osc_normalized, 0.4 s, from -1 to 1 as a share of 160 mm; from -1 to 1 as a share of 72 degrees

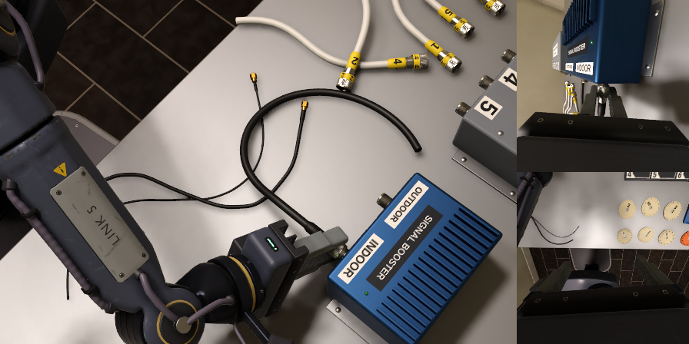R 375 -178 302, 0 0 -100, 0 -100 0, 110. L 644 146 43, 35 80 -50, -5 -51 -86, 19. Camera 753 -34 780, -29 26 -92, 81 58 -9

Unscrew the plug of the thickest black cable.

[0.000, 0.000, 0.000, 0.000, 0.000, 0.000, -1.00, -0.005, 0.003, 0.002, -0.160, 0.015, 0.000, 1.00]
